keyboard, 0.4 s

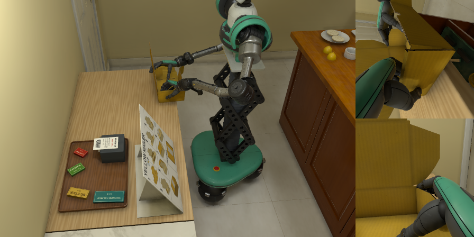R -108 1205 1763, -49 59 -64, -85 -47 23, 96, tips 18 -13 123, 20 98 126, 4 106 126, -13 107 122, -28 105 102. L -58 1204 1549, -64 76 -11, 16 -1 -99, 4, tips 18 -43 121, 20 -61 123, 4 -62 123, -12 -64 122, -28 -66 109. Base. Camera 2126, 0 66 75, 100 0 0

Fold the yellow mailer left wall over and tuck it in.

R> x1 thumb -1 2 0 L> r2 x4 thumb 0 -3 -2 index 0 2 -1 middle 0 4 -1 ring 0 7 -3 little 0 3 0
